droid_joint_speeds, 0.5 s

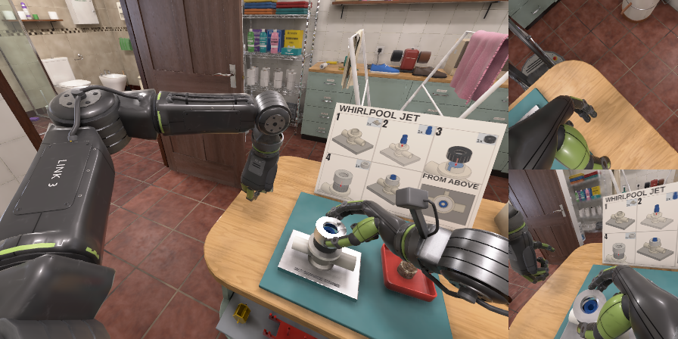R joints 82 35 -82 119 -129 47 -77, 444 70 134, -11 73 -67, 99 16 1, 53, tips 15 11 125, 24 79 125, 6 79 125, -10 42 56, -22 42 51. L joints 116 47 -110 100 95 -90 -131, 518 280 135, 69 12 -71, 72 -11 68, 66, tips 15 -6 124, 24 -88 126, 7 -88 126, -10 -41 66, -22 -39 60. Torso joints 353. Base. Camera 99 47 490, 71 43 -56, 52 -85 0

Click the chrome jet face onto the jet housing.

[-0.02, -0.01, -0.01, -0.02, -0.02, -0.01, 0.00, 0.60, 0.000, 0.000, 0.000, 0.000, 0.000, 0.000, 0.000, 0.000, 0.000, 0.000, 0.000, 0.000, 0.000, 0.000, 0.000, 0.00, 0.00, 0.00, 0.00, 0.00, 0.00, 0.00, 0.31, 0.000, 0.000, 0.000, 0.000, 0.000, 0.000, 0.000, 0.000, 0.000, 0.000, 0.000, 0.000, 0.000, 0.000, 0.000, 0.000, 0.000, 0.000, 0.000]
